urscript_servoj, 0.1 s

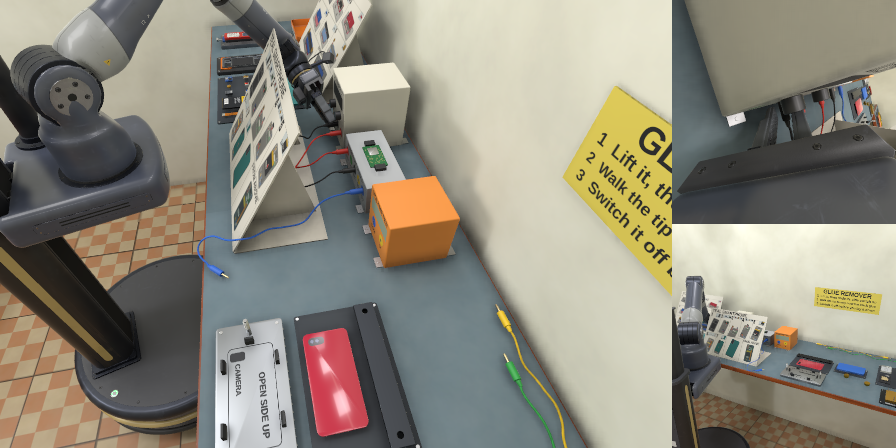R joints -20 66 73 -63 70 62, 593 -7 48, 20 -82 -54, -16 -57 81, 21. Torso joints 513. Base. Camera 213 -793 602, 30 60 -74, 89 -45 0
servoj([-0.3439, 1.1453, 1.2748, -1.0991, 1.2168, 1.0889])
rq_move(205)
set_torso([0.513])
set_base([0.000, 0.000, 0.0000])

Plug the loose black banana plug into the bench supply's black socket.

servoj([-0.3434, 1.1458, 1.2736, -1.1006, 1.2169, 1.0890])
rq_move(200)
set_base([0.000, 0.000, 0.0001])
